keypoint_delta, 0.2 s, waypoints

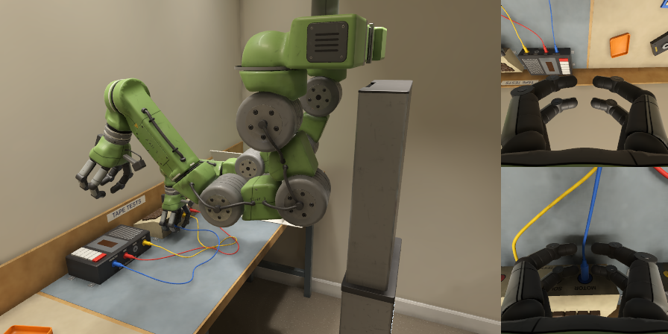R -291 632 1215, 0 100 0, -42 0 -91, 18, tips 19 -17 131, 18 17 131, -18 17 131, -18 -17 131. L -371 318 818, -41 90 12, -41 -6 -91, 20, tips 19 18 131, 18 -18 131, -18 -18 130, -18 18 131. Base. Camera 660, -1 31 95, 100 2 0

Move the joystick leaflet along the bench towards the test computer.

R501490500498500496502500504t500500500i500500500m500500500r500500500 L499500501504500503500500495t500499500i500500500m500499500r500500500 B500500500
